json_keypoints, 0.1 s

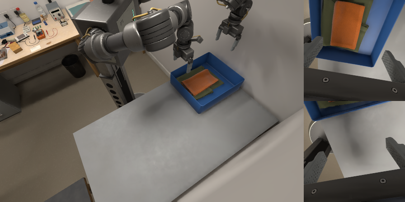R 459 -84 372, 0 0 -100, 75 -66 0, 110. L 668 140 373, -4 -4 -100, 75 -66 0, 110. Camera 548 -710 996, -24 48 -85, 95 31 -9
{"right": {"points": [458.6, -84.5, 492.0, 409.7, -41.2, 372.1, 507.7, -126.7, 371.8]}, "left": {"points": [673.1, 145.0, 492.6, 716.7, 96.8, 372.6, 618.8, 182.4, 373.0]}}

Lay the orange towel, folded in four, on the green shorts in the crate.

{"done": true}
